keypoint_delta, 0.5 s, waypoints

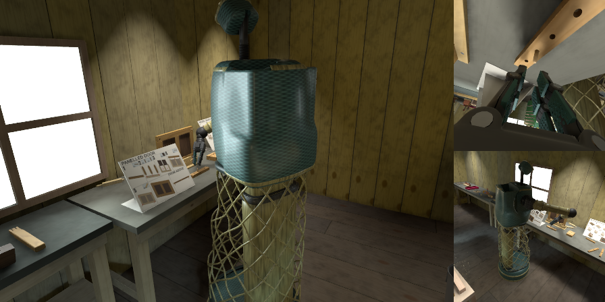R -234 644 1859, -15 77 -62, 97 0 -24, 22. Base. Camera 738, -1 29 96, 100 4 0

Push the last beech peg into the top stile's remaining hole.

R500534502
